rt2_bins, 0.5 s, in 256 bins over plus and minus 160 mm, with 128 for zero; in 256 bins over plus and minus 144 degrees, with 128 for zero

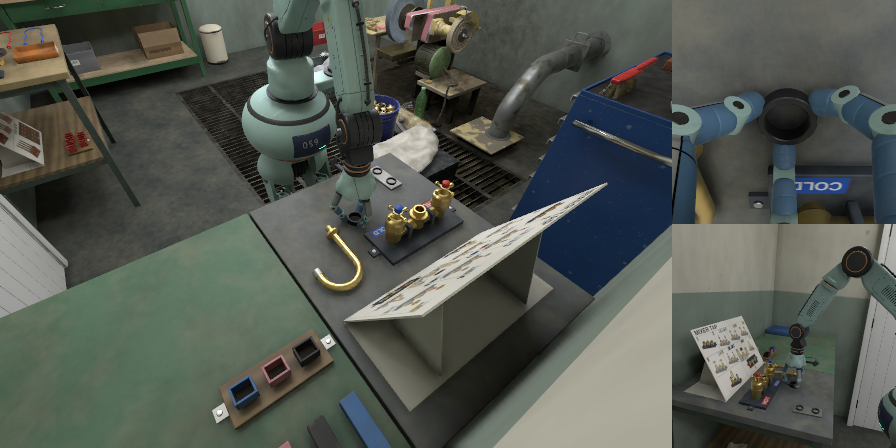R 465 -106 14, 0 0 -100, 50 87 0, 36, tips 0 -24 146, 24 14 146, -22 13 146. Base. Camera 919 -479 600, -57 39 -72, 57 82 0

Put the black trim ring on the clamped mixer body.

0 131 131 160 128 128 128 217 128 127 129 130 129 129 126 129 129 128 128 128
